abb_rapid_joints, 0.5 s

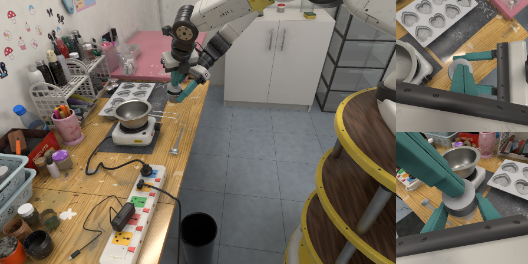R joints 29 60 9 79 68 40 48, 802 -232 122, 58 60 -55, 74 -67 5, 58. L joints -35 68 -26 55 43 43 127, 797 -231 178, 30 -40 -86, -79 -61 0, 0. Camera 565 594 590, 14 -79 -60, -99 -16 -3
T_ROB_R: MoveAbsJ [28.9,59.6,9.2,79.1,68.2,40.3,47.6], vmax, fine, tool0;
T_ROB_R: g_MoveTo 58.1;
T_ROB_L: MoveAbsJ [-34.9,67.6,-25.8,54.9,43.4,42.6,127.0], vmax, fine, tool0;
T_ROB_L: g_MoveTo 0.0;

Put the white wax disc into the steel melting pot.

T_ROB_R: g_MoveTo 54.2;
T_ROB_L: MoveAbsJ [-35.0,66.7,-25.8,55.5,43.4,42.8,127.0], vmax, fine, tool0;
